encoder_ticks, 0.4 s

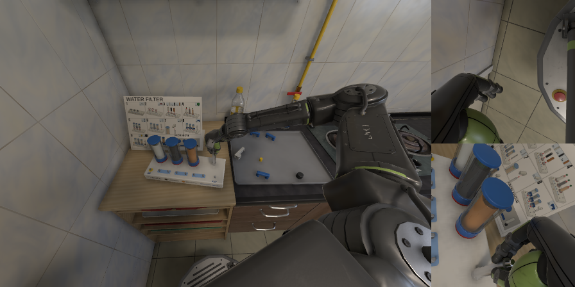R joints 102 56 -120 114 56 -44 57, 493 -208 965, -1 -1 -100, 95 31 -1, 7, tips 15 35 124, 23 53 124, 7 62 125, -10 40 62, -21 39 56. L joints 24 28 -123 59 58 -36 103, 28 257 495, -76 -24 -61, -39 -59 71, 96, tips 15 12 123, 21 -106 124, 4 -106 125, -13 -107 122, -28 -104 102. Torso joints 479. Base. Head -25 45. Camera 96 -35 1450, 64 -30 -71, -42 -91 0
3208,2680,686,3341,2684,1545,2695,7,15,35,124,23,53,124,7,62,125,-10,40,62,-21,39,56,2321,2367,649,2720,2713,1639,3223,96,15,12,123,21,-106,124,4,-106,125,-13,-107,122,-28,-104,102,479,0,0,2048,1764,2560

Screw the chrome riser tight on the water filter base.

3189,2637,715,3366,2608,1383,2952,0,17,52,118,21,46,121,6,49,120,-10,40,58,-21,39,53,2321,2367,649,2721,2712,1638,3224,96,15,12,123,21,-106,124,4,-106,125,-13,-107,122,-28,-104,102,479,0,0,2048,1765,2560
